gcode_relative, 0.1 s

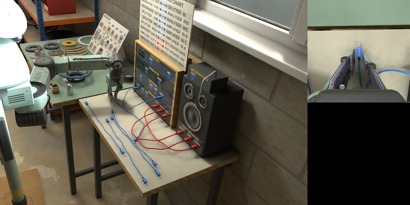R 723 315 23, 1 22 -98, 100 -4 0, 21. Base. Camera 69 -1115 954, 47 71 -52, 86 -51 7

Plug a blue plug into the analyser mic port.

G91 G1 X0.0 Y0.0 Z0.0 A0.0 B0.0 C0.0 S0.0
